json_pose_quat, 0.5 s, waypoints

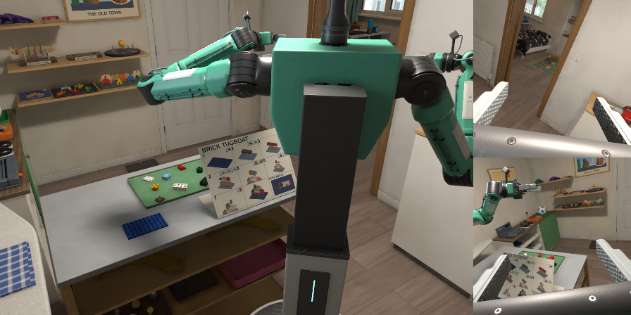R 429 -290 1396, 34 94 -7, 94 -34 -2, 110. L 553 219 1445, 90 -42 -12, -40 -90 17, 110. Base. Camera -1009 79 1700, 87 16 -46, 18 -98 -1
{"right": {"position": [0.429, -0.290, 1.396], "rotation": [0.397, -0.604, -0.413, -0.554], "gripper": 0.110}, "left": {"position": [0.553, 0.219, 1.445], "rotation": [0.200, 0.742, -0.098, 0.632], "gripper": 0.110}, "base": [0.000, 0.000, 0.000]}

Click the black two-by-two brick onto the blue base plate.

{"left": {"position": [0.590, 0.255, 1.299], "rotation": [0.184, 0.861, 0.067, 0.470]}}
